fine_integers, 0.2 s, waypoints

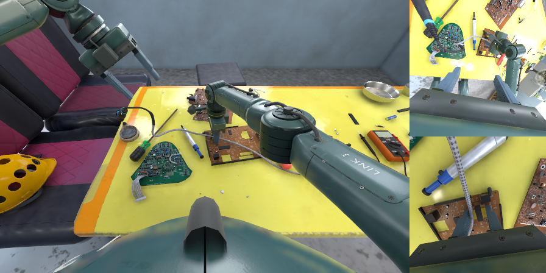R 601 -39 618, 0 0 -100, 99 17 0, 35. L 512 159 908, -1 -51 -86, 23 -84 49, 76. Base. Head 0 48. Camera 108 0 1162, 67 0 -74, 0 -100 0
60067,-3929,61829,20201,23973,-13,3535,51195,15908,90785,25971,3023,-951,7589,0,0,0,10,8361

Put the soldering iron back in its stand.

60000,-3926,61734,20151,24039,-24,60,51222,15909,90762,25970,3025,-957,7589,-5,3,1,4,8361
